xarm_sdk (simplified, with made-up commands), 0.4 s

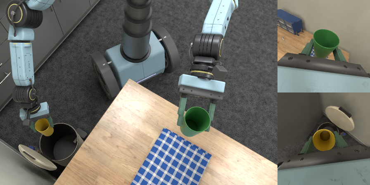R 300 -648 618, 41 -8 -91, -19 -98 0, 64. L 666 -224 1112, 72 -60 -34, -64 -77 1, 60. Camera 732 -460 1737, -31 23 -92, 48 87 5
right.set_servo_cartesian([300.1, -648.4, 618.3, -180.0, -24.9, -11.1])
right.set_gripper_position(498)
left.set_servo_cartesian([665.7, -224.0, 1111.9, 178.3, -70.1, -38.1])
left.set_gripper_position(465)

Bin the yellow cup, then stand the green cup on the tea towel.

right.set_servo_cartesian([299.9, -648.8, 605.1, -180.0, -24.9, -11.1])
right.set_gripper_position(479)
left.set_servo_cartesian([665.6, -224.1, 1098.8, 178.3, -70.1, -38.1])
left.set_gripper_position(452)
